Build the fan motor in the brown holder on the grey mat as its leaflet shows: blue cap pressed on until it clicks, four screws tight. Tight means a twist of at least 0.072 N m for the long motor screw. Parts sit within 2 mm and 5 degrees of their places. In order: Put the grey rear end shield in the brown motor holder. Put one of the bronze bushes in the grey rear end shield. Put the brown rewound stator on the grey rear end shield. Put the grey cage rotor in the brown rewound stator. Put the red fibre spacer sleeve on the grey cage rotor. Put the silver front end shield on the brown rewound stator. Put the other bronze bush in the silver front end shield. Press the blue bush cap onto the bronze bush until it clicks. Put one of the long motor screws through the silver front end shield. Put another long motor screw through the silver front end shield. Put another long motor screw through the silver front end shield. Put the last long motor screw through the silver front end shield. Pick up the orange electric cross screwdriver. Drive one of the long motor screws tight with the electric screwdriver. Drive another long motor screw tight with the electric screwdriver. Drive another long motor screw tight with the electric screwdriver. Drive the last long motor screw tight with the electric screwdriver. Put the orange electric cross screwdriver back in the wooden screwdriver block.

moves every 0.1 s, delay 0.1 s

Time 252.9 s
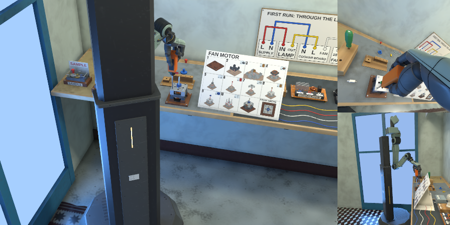C535 R506735695498600501557500582035t510526648i531577649m510583649r486553567e434725628

hold
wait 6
R501508500500503499500
hold
hold
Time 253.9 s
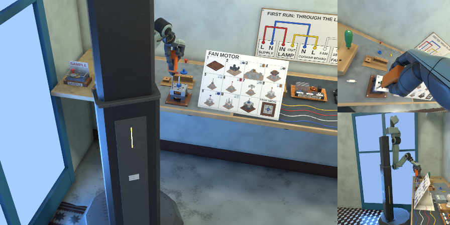C535 R506735695499600502558499582035t511526648i531577649m510583649r486553567e433725628

hold
R502509500
hold
hold
R501509500500503500500
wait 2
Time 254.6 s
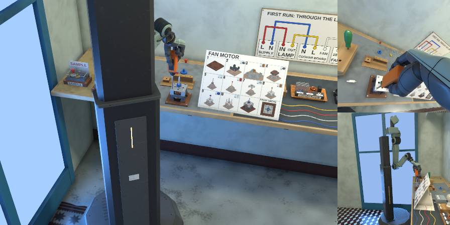C535 R506735695499600502558500581035t511526648i531577649m510583649r486552567e434725628

hold
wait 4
R501509500500503499500
hold
hold
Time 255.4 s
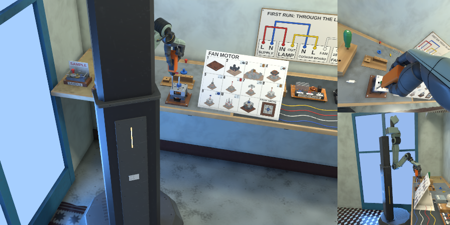C535 R506735696499600502559499581035t511526648i531577649m510583649r486552567e433725628

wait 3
R501510500
R501510500500503500500
hold
hold
